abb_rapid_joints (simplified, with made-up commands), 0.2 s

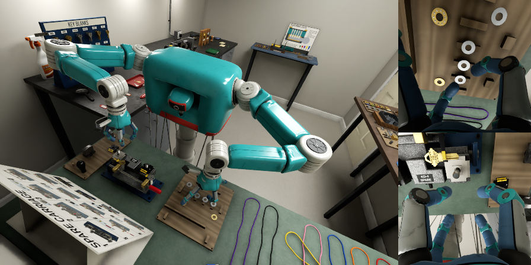R joints 92 44 -76 113 -82 86 45, 380 -97 155, 0 1 -100, -74 -67 -1, 52, tips 0 -33 123, 33 0 123, 0 33 123, -32 0 123. L joints 59 69 -62 124 -98 86 -56, 371 275 59, 0 -1 -100, -53 -85 0, 27, tips 0 20 111, 97 0 108, 0 -20 111, -95 0 110. Torso joints 499. Base. Camera 750 343 661, -73 -26 -64, -43 89 14
T_ROB_R: MoveAbsJ [92.2,44.4,-75.9,112.7,-82.0,85.6,44.6], v10, fine, tool0;
T_ROB_R: g_MoveTo 52.1;
T_ROB_R: Set_thumb [0.0,-32.8,123.3];
T_ROB_R: Set_index [32.5,0.0,123.2];
T_ROB_R: Set_middle [0.0,32.7,123.3];
T_ROB_R: Set_ring [-32.4,0.0,123.4];
T_ROB_L: MoveAbsJ [58.7,69.1,-62.3,124.1,-98.3,85.6,-55.6], v10, fine, tool0;
T_ROB_L: g_MoveTo 27.2;
T_ROB_L: Set_thumb [0.0,20.3,111.2];
T_ROB_L: Set_index [96.7,0.0,108.1];
T_ROB_L: Set_middle [0.0,-20.3,111.1];
T_ROB_L: Set_ring [-95.0,0.0,109.7];
Set_torso [499.1];
Set_base [0.0,0.0,0.0];

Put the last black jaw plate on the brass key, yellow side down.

T_ROB_R: MoveAbsJ [90.0,55.8,-75.9,121.6,-80.9,84.7,42.7], v400, fine, tool0;
T_ROB_R: g_MoveTo 52.4;
T_ROB_R: Set_thumb [0.0,-33.0,123.6];
T_ROB_R: Set_index [32.7,0.0,123.2];
T_ROB_R: Set_middle [0.0,32.8,123.2];
T_ROB_R: Set_ring [-32.6,0.0,123.4];
T_ROB_L: MoveAbsJ [58.8,69.2,-62.3,124.2,-98.3,85.7,-55.5], v10, fine, tool0;
T_ROB_L: Set_thumb [0.0,19.9,111.4];
T_ROB_L: Set_index [96.8,0.0,108.5];
T_ROB_L: Set_middle [0.0,-20.5,111.2];
T_ROB_L: Set_ring [-97.3,0.0,107.4];
